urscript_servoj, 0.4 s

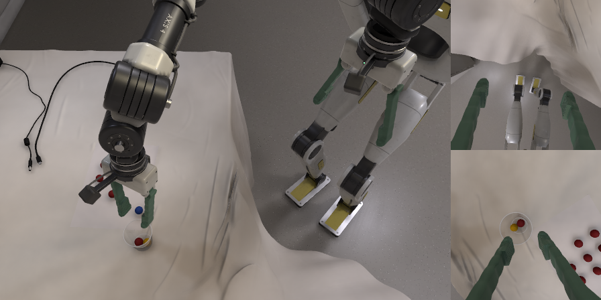R joints 131 1 -118 42 -64 19 118, 797 -133 98, 19 5 -98, 32 -95 1, 43. L joints 161 18 -94 122 -77 34 -163, 423 95 310, 0 0 -100, 0 -100 0, 124. Torso joints 333. Camera 894 248 827, -40 -41 -82, -72 70 0
servoj([2.2813, 0.0187, -2.0648, 0.7368, -1.1243, 0.3399, 2.0668]) # right
rq_move(168) # right
servoj([2.8112, 0.3222, -1.6344, 2.1333, -1.3452, 0.5864, -2.8510]) # left
rq_move(0) # left
set_torso([0.333])

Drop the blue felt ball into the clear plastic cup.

servoj([2.2515, 0.0579, -2.1383, 0.7294, -1.1281, 0.4303, 1.9211]) # right
servoj([2.8103, 0.3217, -1.6345, 2.1339, -1.3449, 0.5855, -2.8503]) # left
